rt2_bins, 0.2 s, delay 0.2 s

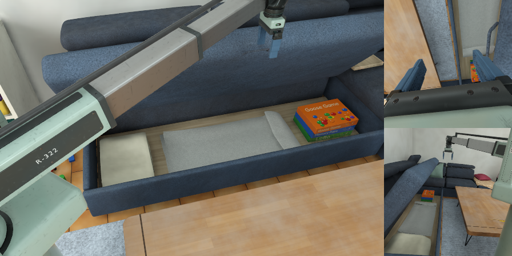R 322 988 922, 1 -2 -100, -71 70 -2, 94. Camera 601 -7 1485, -37 61 -70, 86 51 -1

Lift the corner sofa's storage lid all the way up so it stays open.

0 129 127 128 128 128 128 0
